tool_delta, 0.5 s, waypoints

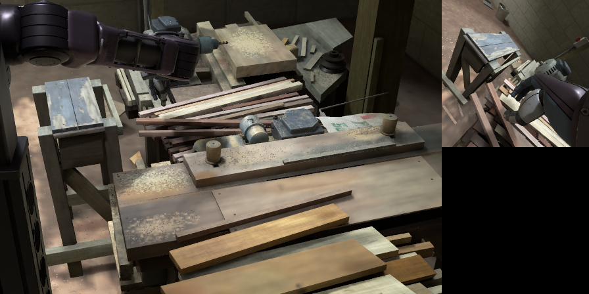R -151 847 1582, 8 100 1, -46 3 89, 29, tips 13 19 104, 18 60 105, 3 60 105, -11 60 102, -24 63 92. Camera 1506, 1 53 85, 100 -2 0

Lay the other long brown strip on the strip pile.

R499484472500501499501t501500500i500500500m500501500r500500500l500500500
